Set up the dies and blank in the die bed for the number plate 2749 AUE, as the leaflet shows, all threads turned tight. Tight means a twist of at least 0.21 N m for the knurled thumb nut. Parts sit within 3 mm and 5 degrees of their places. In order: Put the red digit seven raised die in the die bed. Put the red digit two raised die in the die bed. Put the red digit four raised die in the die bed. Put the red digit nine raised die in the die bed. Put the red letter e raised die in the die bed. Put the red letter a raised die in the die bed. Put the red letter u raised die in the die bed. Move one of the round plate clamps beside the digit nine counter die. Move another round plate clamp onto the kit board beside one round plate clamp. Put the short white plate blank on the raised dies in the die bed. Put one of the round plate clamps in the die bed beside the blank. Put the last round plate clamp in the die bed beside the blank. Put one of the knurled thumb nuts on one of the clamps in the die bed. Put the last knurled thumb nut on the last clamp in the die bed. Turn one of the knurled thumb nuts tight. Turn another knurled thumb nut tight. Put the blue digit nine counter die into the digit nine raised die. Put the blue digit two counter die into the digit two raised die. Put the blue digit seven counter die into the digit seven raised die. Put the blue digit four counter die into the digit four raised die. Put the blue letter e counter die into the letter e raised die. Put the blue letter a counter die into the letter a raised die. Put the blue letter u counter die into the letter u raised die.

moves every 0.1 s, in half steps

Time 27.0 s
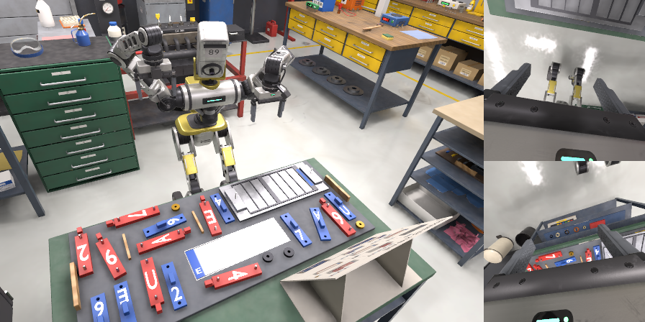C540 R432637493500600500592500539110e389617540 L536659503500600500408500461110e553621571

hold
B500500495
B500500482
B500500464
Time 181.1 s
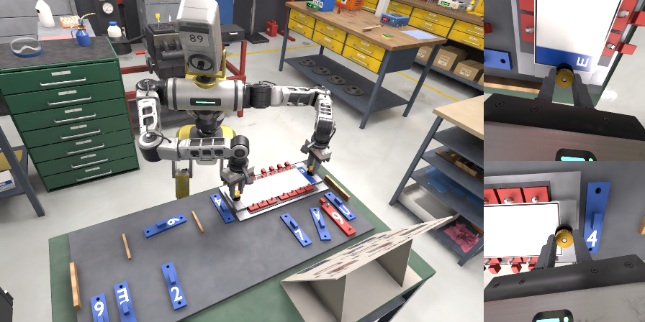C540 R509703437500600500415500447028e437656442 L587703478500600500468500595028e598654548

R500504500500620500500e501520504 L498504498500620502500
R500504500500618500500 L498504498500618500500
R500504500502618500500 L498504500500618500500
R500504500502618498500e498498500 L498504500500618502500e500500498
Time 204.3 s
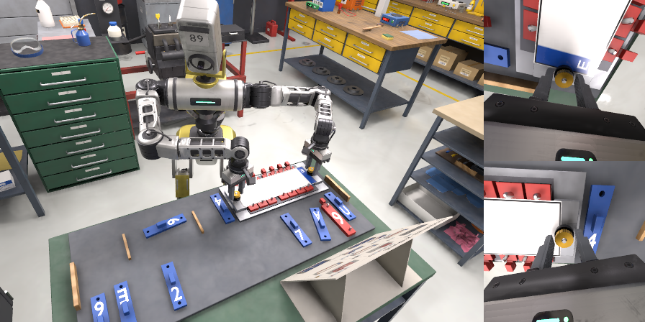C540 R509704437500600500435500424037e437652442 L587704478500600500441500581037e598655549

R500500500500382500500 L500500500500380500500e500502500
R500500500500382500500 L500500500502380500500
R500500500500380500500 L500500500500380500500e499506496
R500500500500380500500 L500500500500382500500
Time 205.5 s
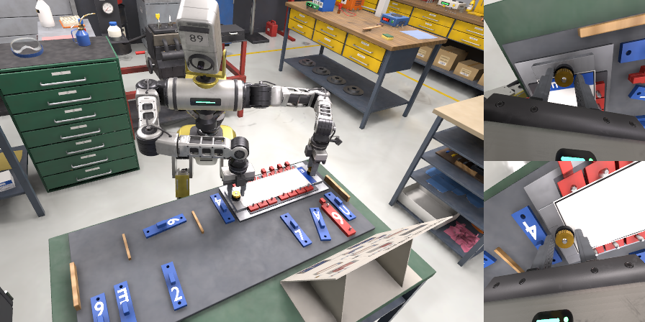C540 R509704437500600500592500539037e436649441 L587704478500600500517500401037e598657548

R500500500500388500500 L500500500500388500500e499506496
R500500500500430500500 L500500500500430500500
R500500500500474500500
hold
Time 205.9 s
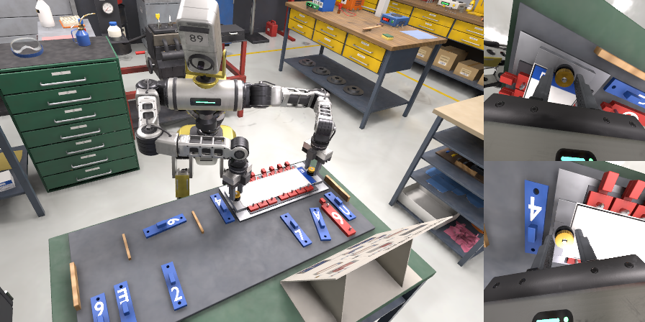C540 R509704437501600500559500581037e436648441 L587704478500600500565500424037e598657548

L500500500500500500500
hold
R500500500500508500463 L500500500500508500463
R500500500500546500500 L498500500500546500500
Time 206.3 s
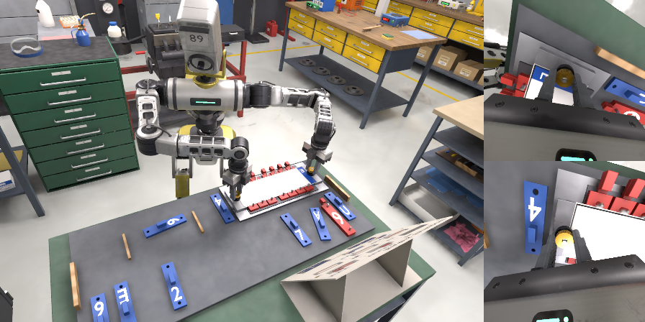C540 R509704437501600500564500577029e436648441 L587704478500600500560500420028e598657548

R500500500500588500500e502508500 L498500500500588500500e501498496
R500500498500608500500 L500500500500608500500
R500500498500612500500 L500500500500612500500e500500500
R500500500500612500500 L500500500500614500500
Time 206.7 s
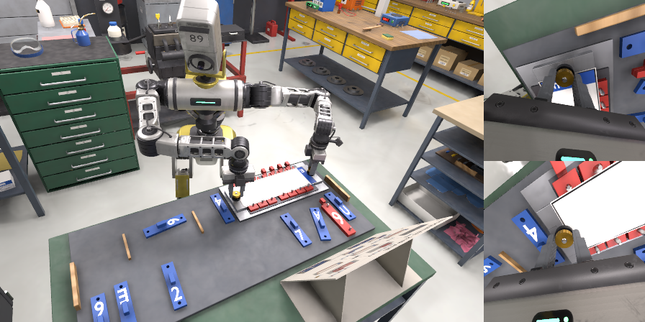C540 R509704437500600499600500510029e437649441 L586704478500600500486500401029e598657548

R500500500502614500500 L500500498500614500500e501498496
R500500500502614498500 L500500498502612500500
R500500500500612500500 L500500498500612502500e500498498
R500500500500612500500 L498500498500614502500
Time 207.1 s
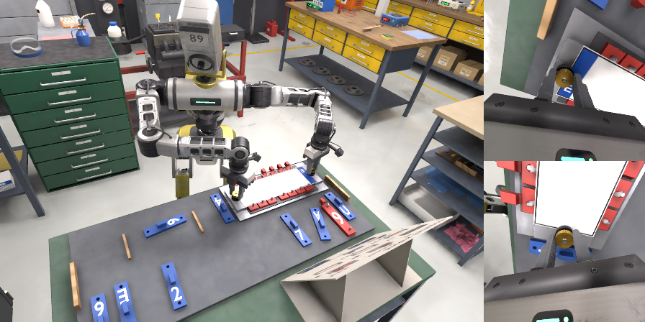C540 R509704437500600500574500433029e437650442 L587704478499600500418500443029e598656549

R500500500500612500500 L498500500500612500500e501498496
R498500498500612500500 L498500500500614500500
R500500500500614500500 L498498498500612502500
R500500500500614500500e500512502 L498498500500614502500e500500500
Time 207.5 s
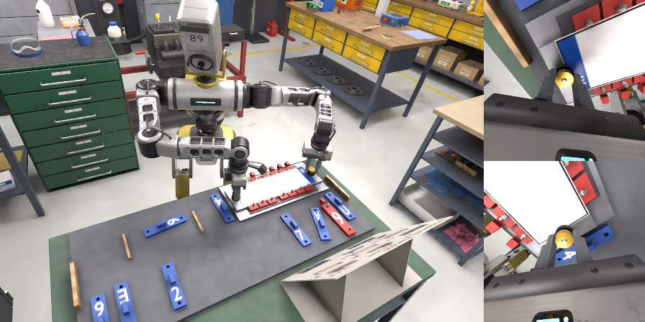C540 R509704437500600500500500400029e437651442 L587704478500600501403499523029e598655548

R500500500500612500500 L498500500498612500500
R500500500500612500500 L498500500500612500500e500502500
R500500500500614500500 L500500500500612502500
R500500500500612500500 L500500500500614502500
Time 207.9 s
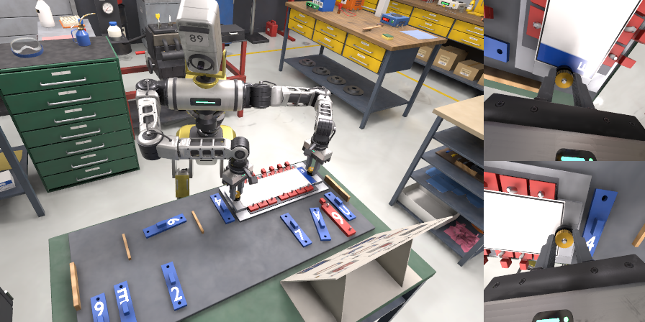C540 R509704437500600500426500433029e437653442 L586704478499600500451500587029e598655548

R500500500500612500500 L502500500500612500500e500500498
R500500500500612500500 L500500500500612500500
R500500500500614500500 L500500500500612500500
R500500500500614500500 L500500498500614500500e501498496
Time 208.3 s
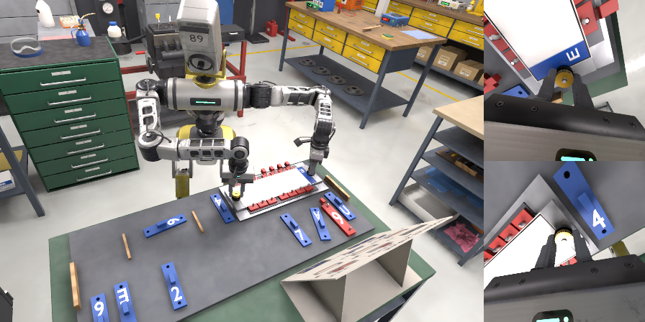C540 R509704437500600500400500509029e437655442 L586704478500600501531499595029e598654549

R500500500500612500500 L500500498500614500500
R500500498500612500500 L500500498498612502500
R498500498500610498500 L498500500500608500500e501498496
R500500500500592498500 L500500498500592500500
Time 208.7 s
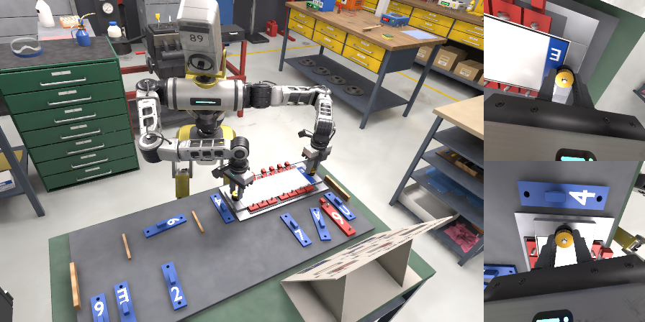C540 R509704437501600500437501578029e437657443 L587704478500600501590500544029e598654549

R500500500500570500500 L500500498500572500500
R500500500500552500500 L498500500500552500500
R500500500500538500500 L498500500500536500500
R500500500500524500500 L498500500500524502500
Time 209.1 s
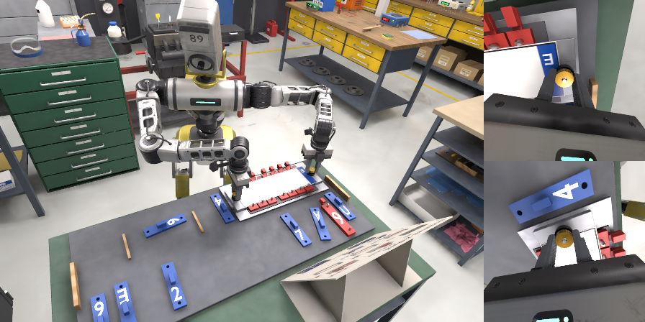C540 R509704437500600499468501595028e437658443 L587704478500600500599500510029e598653548

R500500500500514500500 L498500500500516500500e500506502
R500500500500508500500 L498500500500510500500
hold
hold
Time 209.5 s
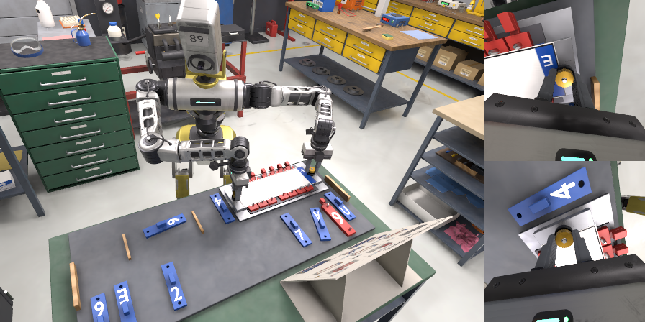C540 R509704437500600499472501596028e437658443 L587704478500600500600500505028e598654548

R500500500500502500512 L498500500500500500512
hold
hold
hold
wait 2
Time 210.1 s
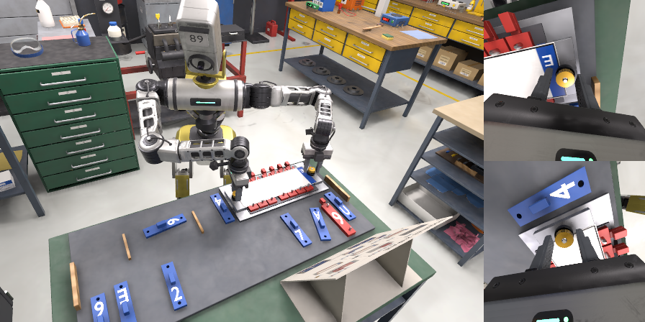C540 R509704437500600499473501596040e437658443 L586704478500600500600500505040e598654548

R496474497 L498472498
R489448494500498500500 L497444496500494500500
R454446478500494500500 L489434491500462500500
R419462459500492500486e426470482 L484438486500426500500
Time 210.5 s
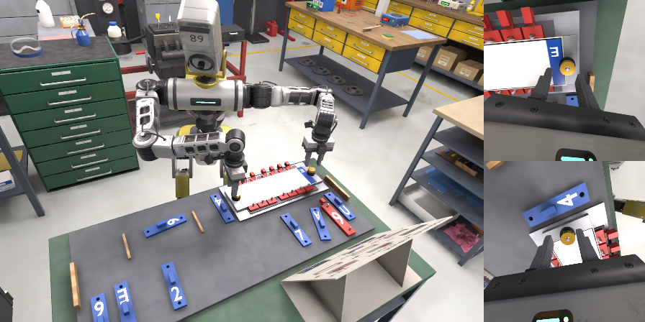C540 R502695434500600499470501595040e434654441 L585693476500600500597500524040e599653546

R394480446502488500500e403478485 L480446483500404500500
R386492443502484500500 L482452486500396500500
R383498440500482500500 L484456486500396500500
R383500440500482500500 L484458486502398500500e508490467
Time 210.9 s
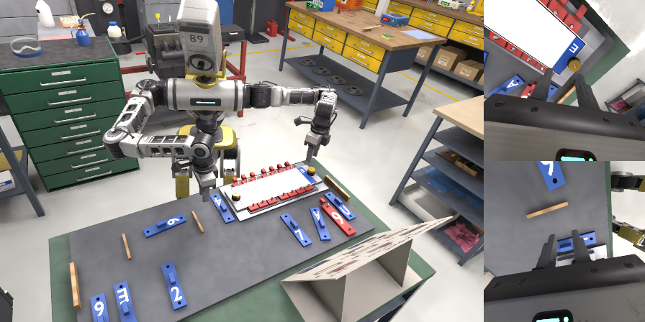C540 R477693421501600500459501591026e412651440 L581682473500600500554500584040e601650539

R383502440500482500500 L485462488502412500500
R385504441500484502500 L487468488500428500500
R392512446500486502500 L487472490500446500500
R407524454500488502500 L489474492500460500500
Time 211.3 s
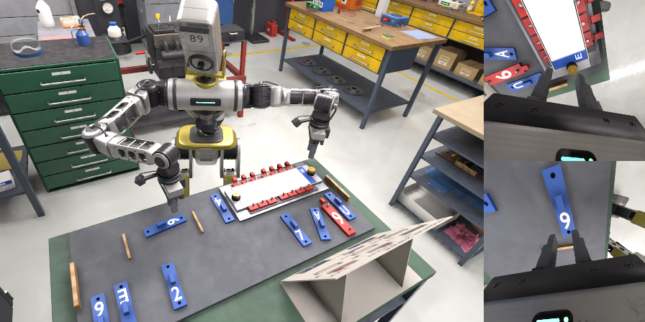C540 R453694409501600500449500586026e393652444 L578675471500600500507500600040e603647533

R434530465500492500500 L495484495500478500500
R460530479500496500500
R481518489
hold
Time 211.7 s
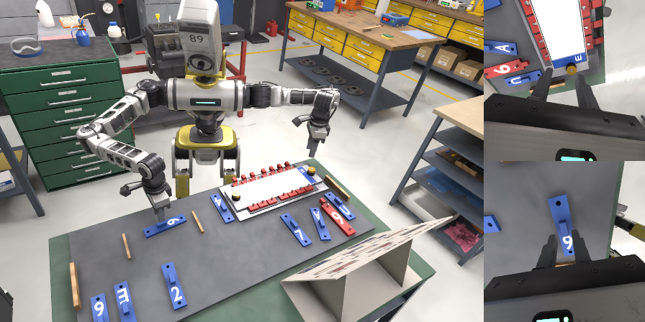C540 R446699404500600500446500584026e388654446 L578674470500600500501500600040e603646532

R500500500
hold
R500502500
R502512500
R502526500
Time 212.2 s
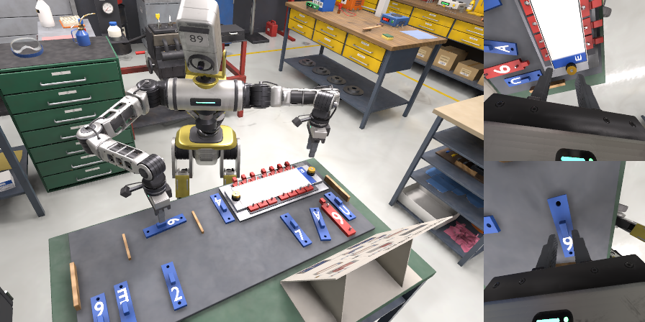C540 R446701405500600500446500584026e387654446 L578674470500600500501500600040e603646532

R502536500
R500540500
R502538500
R502530500500498502500
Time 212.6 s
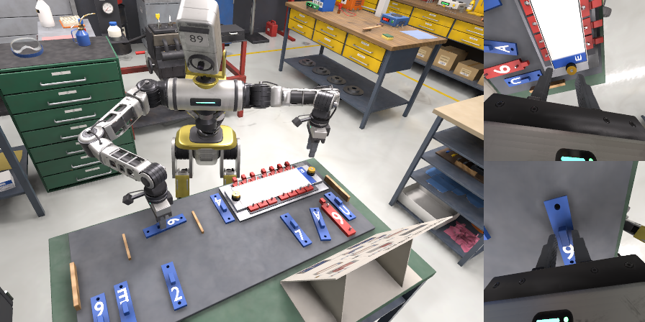C540 R446709404500600500446500584026e388658447 L578674470500600500501500600040e603646532

R502516500
R500506500500500500500
hold
R500500500500500500474
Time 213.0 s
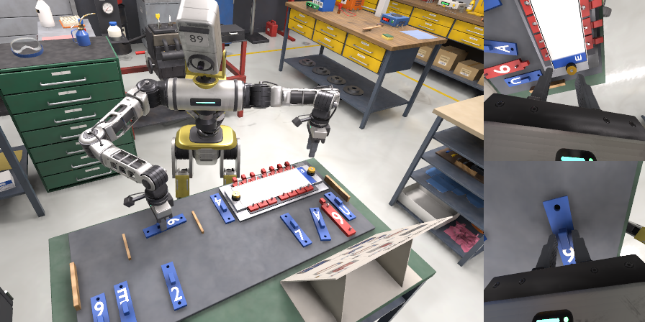C540 R446711404500600500446500584026e388659447 L578674470500600500501500600040e603646532

hold
hold
hold
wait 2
R501472504
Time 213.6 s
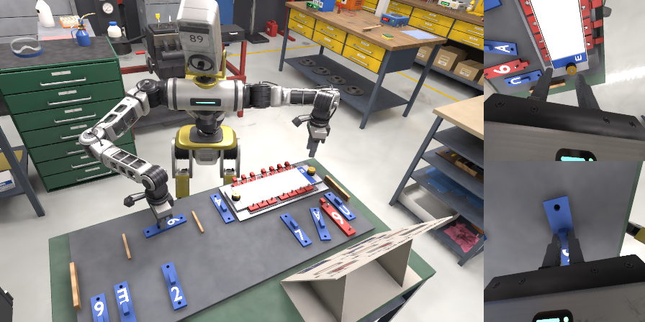C540 R446710405500600500446500584013e388659447 L578674470500600500501500600040e603646532

R505444509500498500500
R517422526500484500500
R528416546500464500500
R540442566500442500500
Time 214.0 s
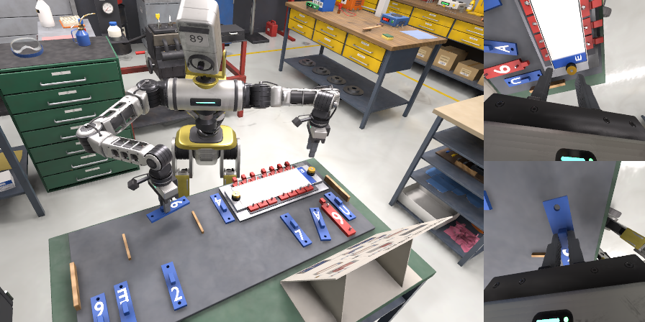C540 R451694412500600499431501572013e388653446 L578674470500600500501500600040e603646532

R545476574502432500500
R538500563502444500500
R529508544500464500500
R515508524500484500500
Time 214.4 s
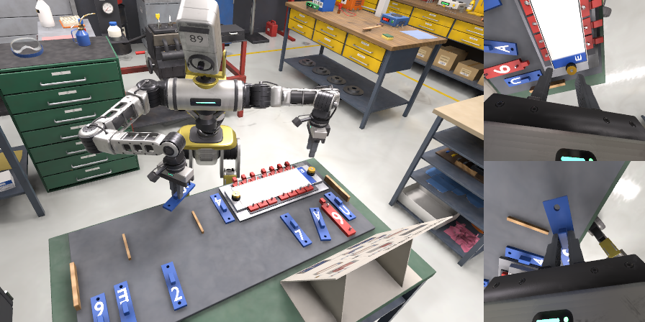C540 R458694424499600499410500543013e390652445 L578674470500600500501500600040e603646532

hold
hold
hold
B500500503
B500500509
